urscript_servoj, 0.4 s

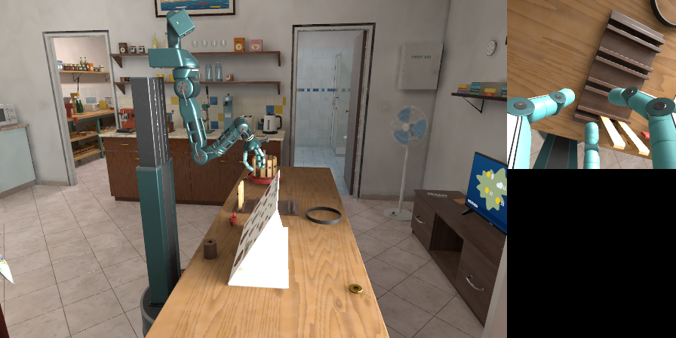R joints 7 4 131 42 -110 112, 420 24 193, 27 -5 -96, -19 -98 0, 48, tips 0 -32 153, 28 16 152, -28 16 152. Torso joints 798. Base. Camera 530 -1554 635, -8 96 -28, 100 8 0
servoj([0.1225, 0.0663, 2.2929, 0.7303, -1.9244, 1.9537])
rq_move(172)
set_thumb([0.000, -0.032, 0.153])
set_index([0.028, 0.016, 0.152])
set_middle([-0.028, 0.016, 0.152])
set_torso([0.798])
set_base([0.000, 0.000, 0.0000])

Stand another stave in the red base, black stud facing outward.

servoj([0.1693, 0.0635, 2.2951, 0.7513, -1.9184, 2.0133])
set_thumb([0.000, -0.033, 0.153])
set_base([0.000, 0.000, 0.0003])
